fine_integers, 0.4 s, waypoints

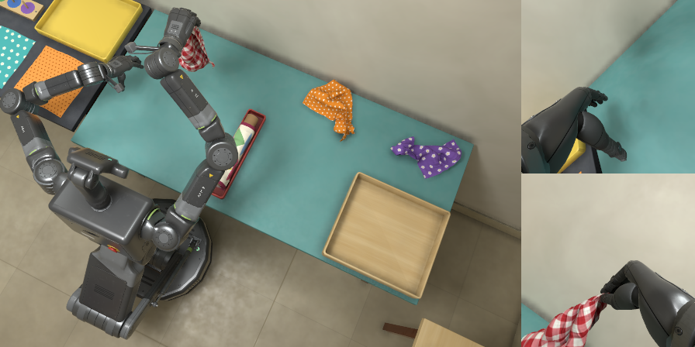R 625 -28 529, 59 10 -80, 79 14 60, 0, tips 15 39 126, 21 51 126, 4 49 126, -13 47 122, -28 49 110. L 540 237 132, 9 -1 -100, -98 17 -9, 96, tips 15 12 123, 21 -106 124, 4 -107 125, -13 -107 122, -28 -104 102. Base. Camera -3 -558 1626, 26 11 -96, 42 -91 1
62529,-2814,52877,17020,20262,6666,0,1465,3947,12570,2055,5085,12574,397,4855,12613,-1277,4716,12193,-2793,4867,10958,53995,23741,13196,-19791,23580,-982,9600,1514,1216,12303,2081,-10566,12413,438,-10704,12493,-1268,-10696,12170,-2797,-10432,10219,0,0,0

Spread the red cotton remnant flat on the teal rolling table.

59859,-982,53110,17034,20314,6626,0,1601,5588,12013,1981,4205,12286,448,4369,12345,-1276,4762,12186,-2786,4911,10955,53990,23767,13203,-19676,23598,-1160,9600,1493,1215,12317,2074,-10560,12415,430,-10746,12510,-1263,-10661,12185,-2808,-10529,10206,38,-6,-1
